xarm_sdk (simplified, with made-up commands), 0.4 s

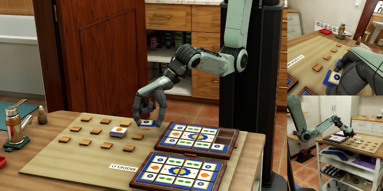R 603 -202 72, 42 7 -91, 22 -98 2, 28, tips 20 23 148, 20 87 150, 8 53 80, -14 49 71. Camera 1950 375 790, -84 -37 -39, -38 92 -5
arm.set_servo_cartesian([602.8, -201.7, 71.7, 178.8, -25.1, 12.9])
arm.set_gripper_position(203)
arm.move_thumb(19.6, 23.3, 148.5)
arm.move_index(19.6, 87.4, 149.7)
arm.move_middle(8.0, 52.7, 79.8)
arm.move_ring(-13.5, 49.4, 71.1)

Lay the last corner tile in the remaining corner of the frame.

arm.set_servo_cartesian([575.3, -125.3, 74.0, 179.4, -25.3, 38.0])
arm.set_gripper_position(95)
arm.move_thumb(20.4, 33.3, 146.9)
arm.move_index(20.9, 76.7, 148.0)
arm.move_middle(8.0, 53.7, 76.2)
arm.move_ring(-13.5, 50.1, 68.4)
